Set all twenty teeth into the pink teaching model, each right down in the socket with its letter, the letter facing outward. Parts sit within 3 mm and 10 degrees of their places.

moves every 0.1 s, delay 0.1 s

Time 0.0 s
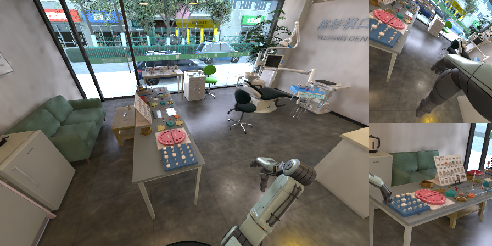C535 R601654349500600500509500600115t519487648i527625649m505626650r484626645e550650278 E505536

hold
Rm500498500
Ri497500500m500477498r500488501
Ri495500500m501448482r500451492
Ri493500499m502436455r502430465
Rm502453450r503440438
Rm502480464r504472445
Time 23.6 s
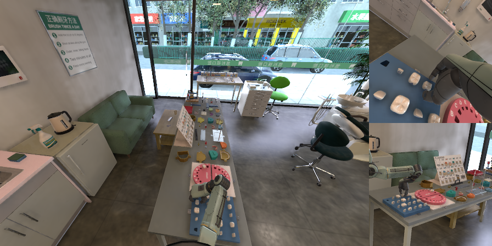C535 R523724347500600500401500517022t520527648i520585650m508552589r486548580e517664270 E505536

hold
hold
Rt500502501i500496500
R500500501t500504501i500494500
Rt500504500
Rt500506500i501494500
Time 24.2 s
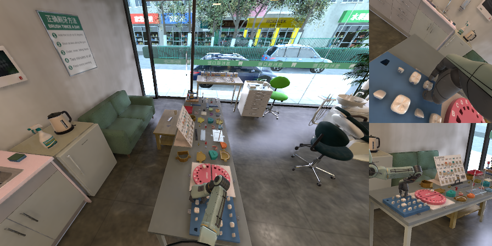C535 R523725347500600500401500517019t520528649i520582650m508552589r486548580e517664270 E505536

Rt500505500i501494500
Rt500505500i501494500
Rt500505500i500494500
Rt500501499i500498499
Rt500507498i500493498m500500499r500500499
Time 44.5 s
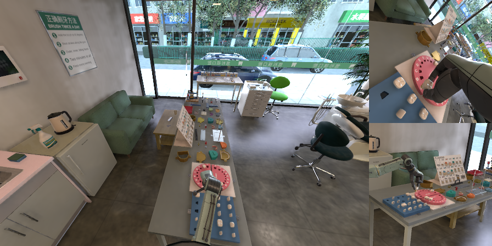C535 R540708365520598502487501599015t519532649i521579650m508554576r486552567e508668255 E505536

R510501518500521499500
R509503515500518499500
R508504514501516499500t503517496i502484496
R506508510500512500500
R503513506500507500500
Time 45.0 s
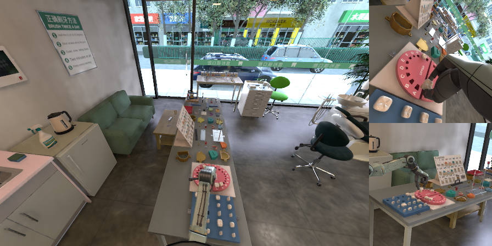C535 R546709375520598494528500596015t520532649i521579650m508554576r486552567e509666265 E505536

R501516502
R500514500
R500510500
hold
hold
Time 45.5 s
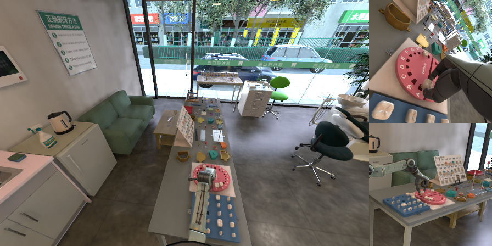C535 R547716376519598493532500595015t520532649i521579650m508554576r486552567e509666266 E505536

hold
R500502499t502519495i503481494
R501504499t502522494i503478493
R501506499t502523493
R500507499i503478493
R500508500
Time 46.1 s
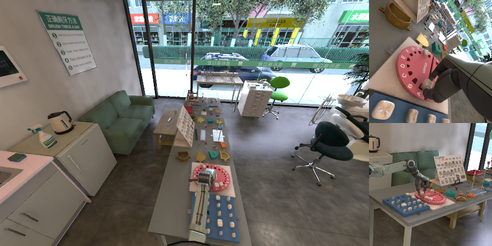C535 R547718376519598493532500595014t520532649i520579650m508554576r486552567e509666266 E505536

R500508500
R500508500
R500508500
R500509500
R500510500
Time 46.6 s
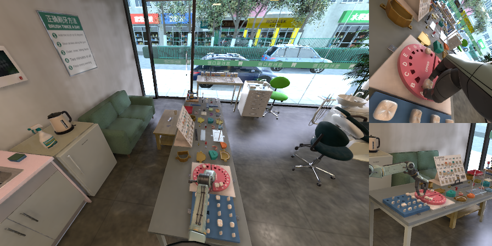C535 R547722376520598494532500595014t520533648i520579650m508554576r486552567e509666266 E505536

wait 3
Rt501511497i502489497
Rt500501500i500500501
R500502500t500499500i500501500
hold
R500501499t500499500i500501500
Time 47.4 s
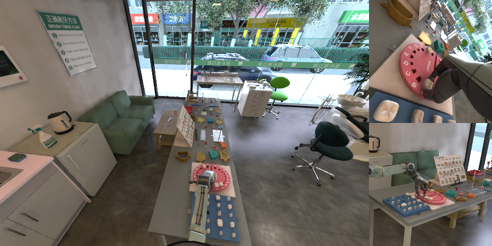C535 R547723376520598494532500595017t520531649i520580651m508554576r486552567e509666266 E505536

R500499499i500501500
R500493500t500496500i499505500m500500501r500500501
R500486499500501500500t500494500i499507499m500499506r500498505
R501481496500504500500t500496500m500500507r500499506
R502480491500507500500i500502500m500500507r500499506
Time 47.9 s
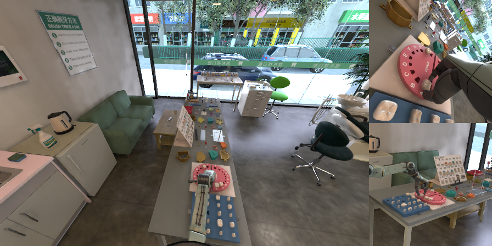C535 R547721375520598494532500595021t520528649i520584650m508554577r486552568e509666265 E505536

R503484483500512500500m500500507r500499506
R504490475500518500500m500498505r500498505
R505493470499522500500m500499504r500498504
R506495465499525500500
R507496463499527499500
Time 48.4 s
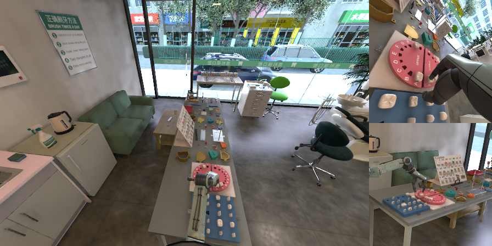C535 R549713364517598489557500583025t520525649i520587650m508552588r486549578e507667260 E505536

R507498460499529499500r500500501
R507499460499530500500
R507501461499529500500
R507502463499527500500
R506503465499525500500
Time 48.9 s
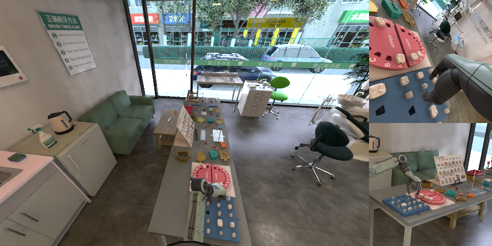C535 R552711345509598483589500546025t520525649i520587650m508552589r486548580e505668253 E505536

R506504468499523500500
R505505470498521500500
R505507473498520500500
R505509476499518500500
R504513480499514500500
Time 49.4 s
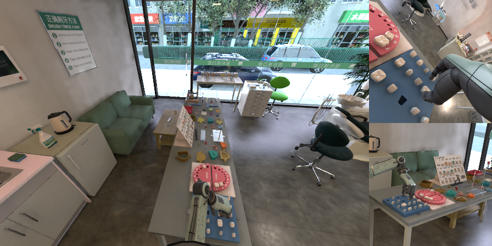C535 R555714325500598480600500499025t520525649i520587650m508552589r486548580e505668249 E505536

R502516485499510500500
R501517493499505500500
R500517498
R500514500
R500511500
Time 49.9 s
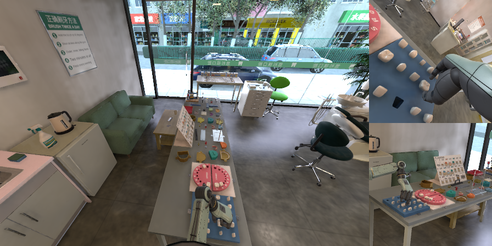C535 R555722318496598479599500484025t520525649i520587650m508552589r486548580e505668248 E505536

hold
R500501500
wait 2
Rt500503500i500496500
R500500501t500505500i500494500
hold
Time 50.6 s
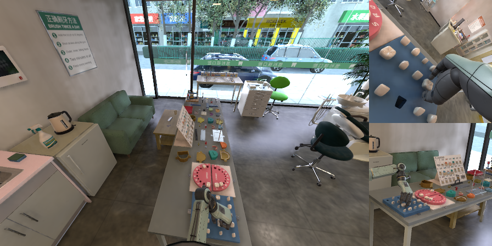C535 R555725318496598479599500484025t520525649i520587650m508552589r486548580e505668248 E505536

Rt500504500i501494500
Rt500504500i501494500
Ri501494500
Rt500504500i500499500
Rt500502500i500496499
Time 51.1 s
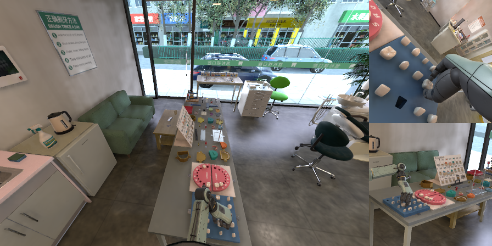C535 R556725319496598479599500484014t520532649i521579651m508552589r486548580e505668248 E505536

Rt500508498i501490497m500500498r500500498
Rt501514496i502483495m500500496r500500496
R500498500t501516496i503483495
R500493500t501516496i503482495m500500496r500500496
R500487500i503483495m500500496r500500497
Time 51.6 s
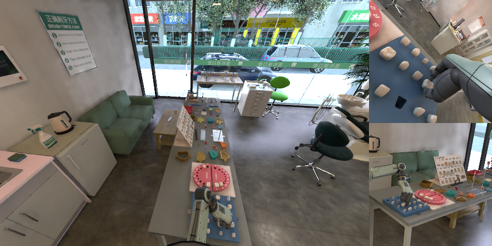C535 R555725319496598479599500484012t520533648i521577650m508552585r486548576e505668248 E505536

R500481500m500500496r500500497
R501477506500498500500m500500496r500501497
R502476516500494500500
R503478529500488500500m500500496r500501497
R504482539500484500500
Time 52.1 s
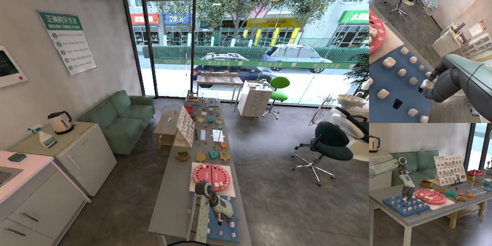C535 R556713324498598479600500491012t519533649i521577650m509552580r486549571e505668251 E505536

R505486548500480500500m500501497r500501497
R505489555500477500500
R506492558501476500500
R507494560501475500500t502516495m500501499r500501499
R507496560501474500500
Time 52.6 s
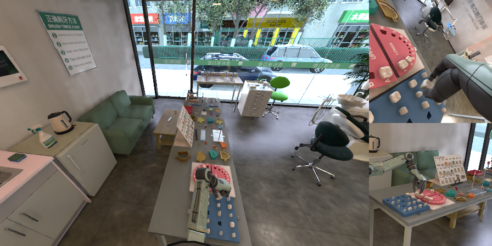C535 R559707349506598479596500527012t519533649i521577650m509553576r486551568e509666266 E505536

R506497560501474500500
R506499559501475500500
R506501556502476500500
R506502552502477500500
R506502548502479501500
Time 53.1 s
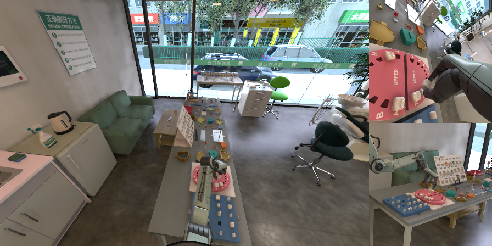C535 R563706382515597483573501569013t519533648i521577650m508554575r486551568e514659285 E505536

R506503544502481501500
R505505539502483500500
R504506534502485500500
R503507530501487500500
R502510522501491501500t503516496
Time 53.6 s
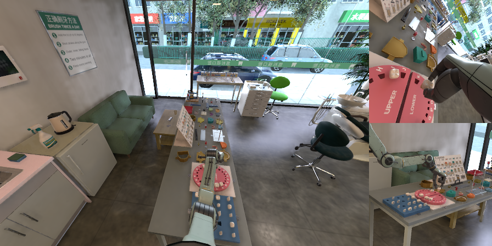C535 R567708408519598490542501591013t519533648i521577650m508554575r486551568e521649300 E505536

R501515512501495501500
R501518504
R500516500501499500500
R500510499
hold
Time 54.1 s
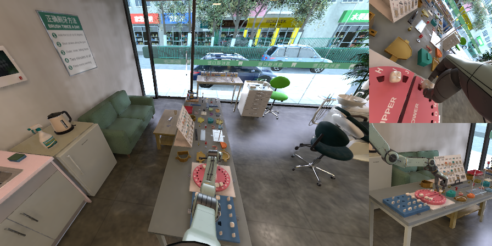C535 R567716413520598492536501593013t520533648i521577650m508554575r486551568e524644307 E505536

hold
hold
R500502501t503521494i503479493
R500504501t503522494i503478493
R500505500
R500507500
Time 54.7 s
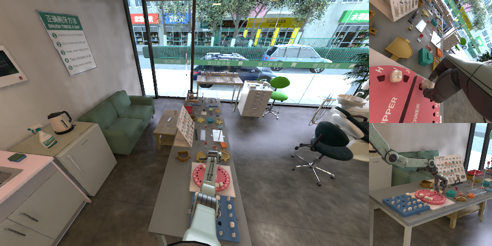C535 R567717413519598492536500593013t520533648i521576650m508554575r486551568e524644307 E505536

R500508500
R500508500
R500508500
R499508500
R499511499
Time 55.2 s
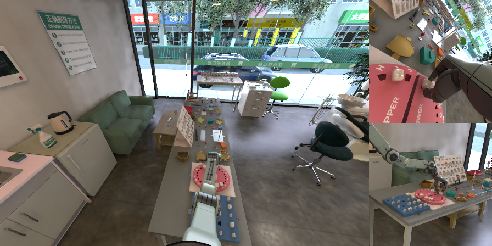C535 R567721413520598492536500593013t520533648i521576650m509554575r486551568e524643308 E505536

R500513500
R500509500
hold
hold
hold
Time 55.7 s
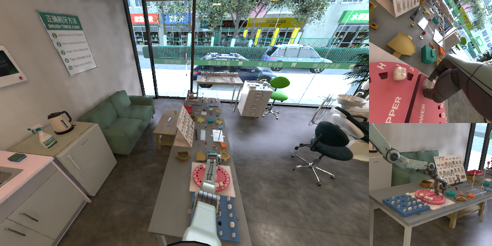C535 R567723413520598493536500593013t520533648i521576650m509554575r486551568e524642309 E505536

Rt502512497i502489497
R500503500t500501500i500499500
R500502500t500499500i500501500
hold
R500501499t501500500i500501500
R500498499t501500500i500501500
R500492500t500496500i499505500m500500501r500500501
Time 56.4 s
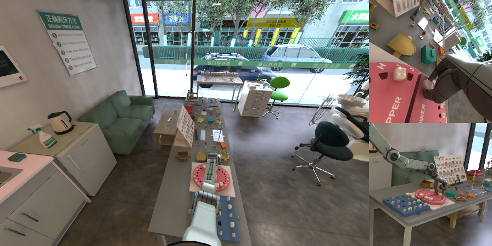C535 R567723413520598492536500593016t519530649i521578650m509554575r486551568e524642309 E505536

R499485499500501500500t500494500i499509500m500499506r500498506
R497481494501504501500t500496500i499507500m500499507r500499506
R495480487501509501500t500499500i500503500m499500507r500499506
R491484478501515502500m499500507r500499506
R488490471501521503500m500499506r500499505
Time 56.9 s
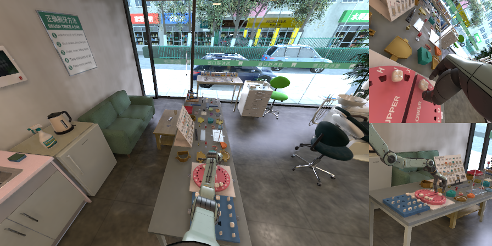C535 R566717411518598493540500592024t520526649i519586650m508553581r486550573e522647303 E505536

R486494464501526503500r500499504
R484495460502528503500m500500503
R483498456503530503500
R482499455503531503500
R482501456502531502500
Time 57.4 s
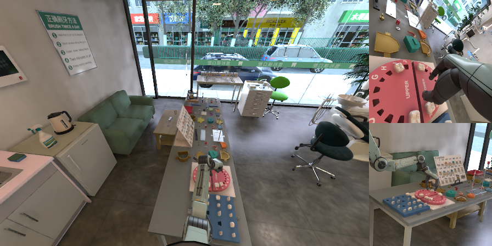C535 R557712390507599492580499561023t520526649i520586650m508552589r486548579e513657288 E505536

R483502458502529502500
R484504462502527501500
R486505465502525501500
R487507468502522501500
R488509471502520500500
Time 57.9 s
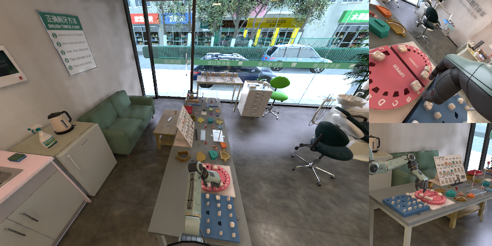C535 R548713368501600497599500511023t520526649i520586650m508552589r486548579e507663277 E505536

R490512476501517500500
R491516481501513500500
R495519489500508500500
R499519497
R500515501
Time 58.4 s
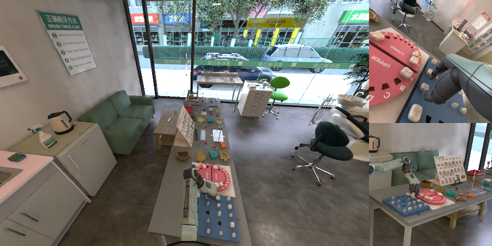C535 R543720356500600500599500484023t520526649i520586650m508552589r486548579e505665271 E505536

R500512500
R500506500
hold
hold
Rt500503500i500495500
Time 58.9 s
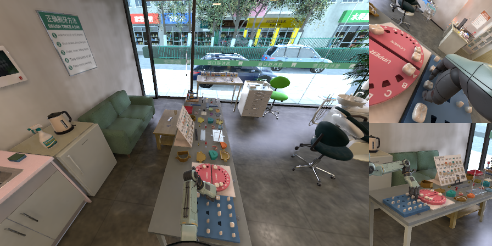C535 R543725356500600500599500483023t520526649i520586650m508552589r486548579e505664271 E505536

R501501499t499505500i500494500
Ri500494500
Rt500504500i501493500
Rt500504500i501493500
Rt501504500i501493500
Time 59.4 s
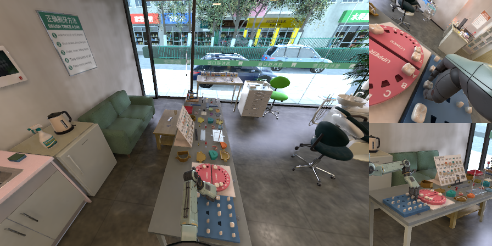C535 R543726356500600500599500483015t519531649i520579650m508552589r486548579e505665271 E505536

Rt500504500i500494500
Rt500501500i500499499
Rt500505499i501492498m500500499r500500499
Rt501512497i502487496m500500496r500500497
Rt502517495i503482494r500500496
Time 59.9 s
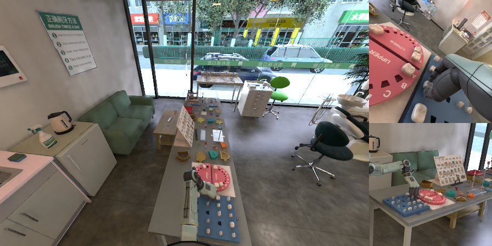C535 R543725356500600500599500483010t519534649i521574650m508553589r486548579e505665271 E505536

Rm500500496
R499498500t501517495i503482494m500500496r500500497
R499494500m500500496r500500497
R500488500m500500496r500500497
R500482500m500500496r500501497
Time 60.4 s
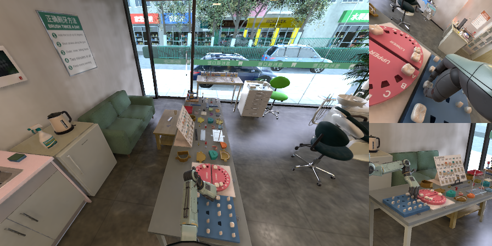C535 R543724356500600500599500483008t519535648i521573650m508553583r487549574e505665271 E505536

R502479505500497500500
R507480512500493500500m500500497r500501497
R512483520500489500500m500501497r500501497
R516487525500486500500
R518490528500484500500
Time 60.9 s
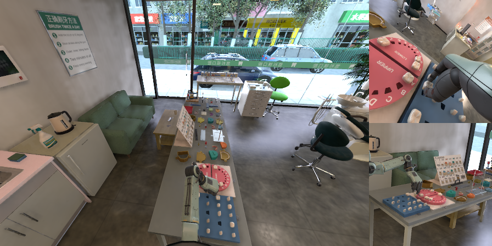C535 R546714361500600500600500493008t519535648i521573650m508553577r486550569e506664273 E505536

R519491529500483500500t503516495m500500499r500502499
R519492530501482500500
R519494531501482500500
R519495531501482500500
R519496531501482500500
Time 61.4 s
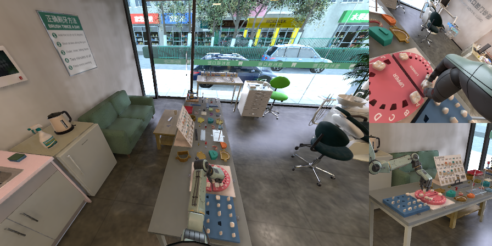C535 R556710377500600499597501526009t519535648i521573650m508554576r486552568e511661282 E505536

R519497531501482499500
R519497531501483499500
R518498529501483500500
R517499527501484500500
R516501525501486500500
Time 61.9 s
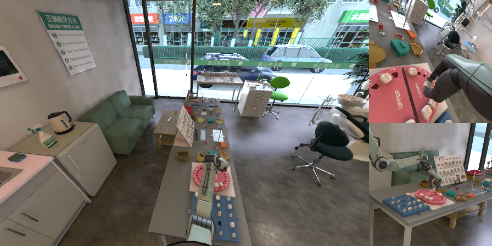C535 R567708394500600499582500557009t519535648i521573650m508554576r486552568e519655292 E505536

R514502523501487500500
R512503520501488500500
R510504518501490500500
R508508513501492500500
R504514507
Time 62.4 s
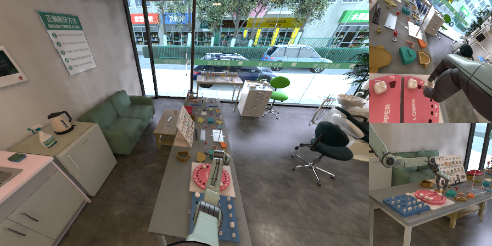C535 R574709406500600499566500575009t519535648i521573650m508554576r486552568e526647301 E505536

R501517502501499500500
R499514501
R499509500
R500504499
hold
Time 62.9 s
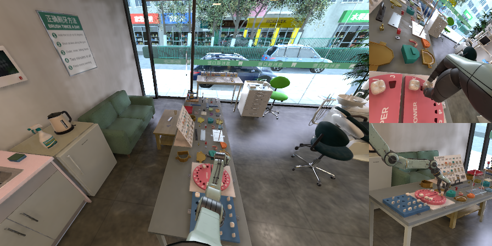C535 R575716409500600500564500577009t519535648i521573650m508554576r486552568e528645303 E505536

hold
hold
R499502501t503522494i504478492
R499503501t503523493
R500505501i504477491
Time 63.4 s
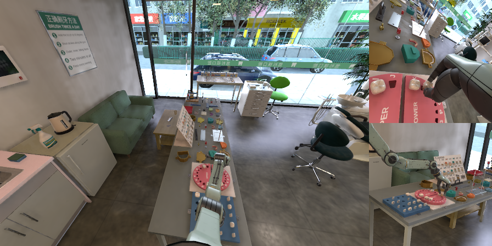C535 R575717409500600500564500577009t519535648i521572650m508554576r486552568e528645303 E505536

R500507500
R500508500
R500508500
R500508500
R499509499
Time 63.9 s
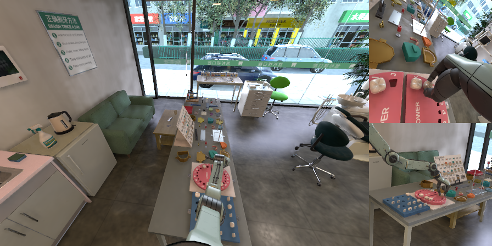C535 R575720409500600500564500577008t519535648i522572650m508554576r486552568e528644305 E505536

R499511500
R499512500
R499509500
hold
hold
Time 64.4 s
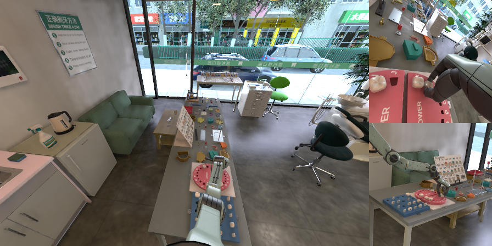C535 R575724409501600500564499577008t519535648i522572650m508554576r486552568e528643306 E505536

Rt504517495i502483494
Rt501506499i500494499
Rt500499500i500501500
hold
Rt500499500
Ri500501500
Rt500497500i500503500
Rt501493500i499509500m500499503r500498503
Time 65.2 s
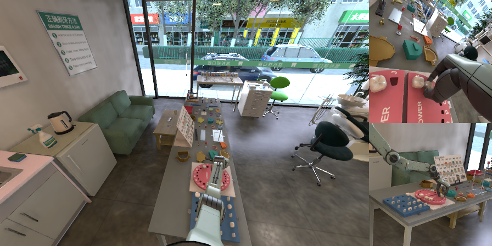C535 R575724409501600500564499577012t518533648i522574650m508554576r486552568e528643306 E505536

Rt501490500i498515499m500499507r500497507
R500502500i497515499m500501508r500497508
Rt501494500i497512499m500500507r500498507
Rt501495500i499502500m500500507r500499505
Rt501496501i500497501m500499505
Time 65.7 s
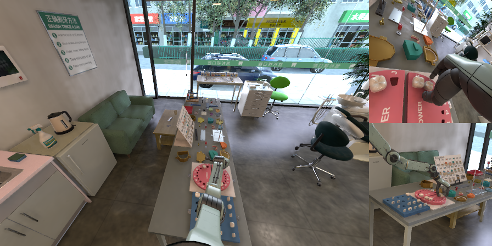C535 R575724409500600500564499577028t519525648i519590649m508554584r487549576e529643306 E505536

Ri501495501r500500502
hold
Rm500500501
Rt500499500
hold
hold
hold
Rt500500501
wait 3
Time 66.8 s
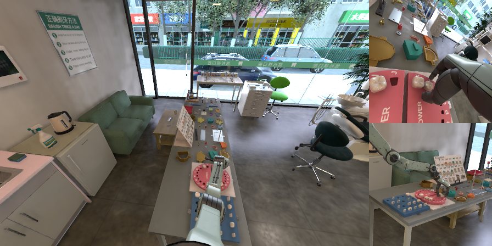C535 R575724409500600500564500577027t520523649i520587650m508552589r487548579e529643306 E505536

Rt499500499
hold
Rt499501499
R500500499
R500498499
R500491500
R499484500t500501500
R495480496500502500500t501502500
R489481490500506500500
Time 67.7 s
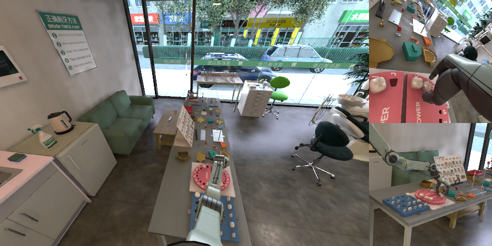C535 R575720409500600500564500577026t519524648i520587650m508552589r487548579e528645304 E505536

R482485482500510500500
R477490476499514500500
R472494472499517500500
R469496470500518500500
R469498469499519500500
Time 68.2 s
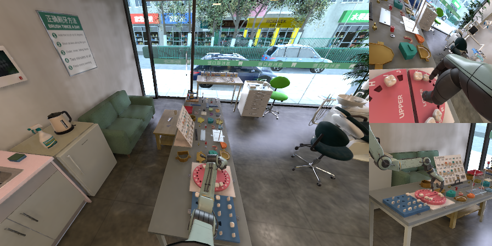C535 R567713400500600500576499564025t520525648i520587650m508552589r487548579e519654293 E505536

R469499468499519501500
R468500468499519501500
R468501469499519500500
R469501469499519500500
R469503469499519500500
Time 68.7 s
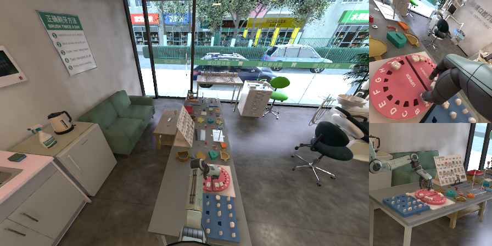C535 R547712381500600501595499530025t520526648i520587650m508552589r487548579e508661282 E505536

R470505471499518500500
R472505473499517501500
R475506475498515501500
R478508478498513500500
R481512481499512500500
